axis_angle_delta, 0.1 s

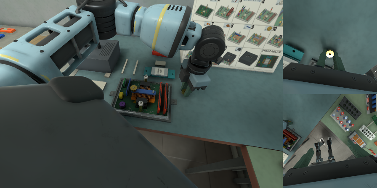R 387 -192 316, 0 0 -100, 0 -100 0, 110. L 535 121 18, 0 1 -100, -61 -79 0, 23. Base. Head 43 54. Camera 198 50 400, 43 40 -81, 69 -73 0

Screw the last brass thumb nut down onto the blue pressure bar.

right position: 0.0 0.0 0.0
left position: 0.0 0.0 1.6; gripper: 1.9
base: 0.0 0.0 0.0
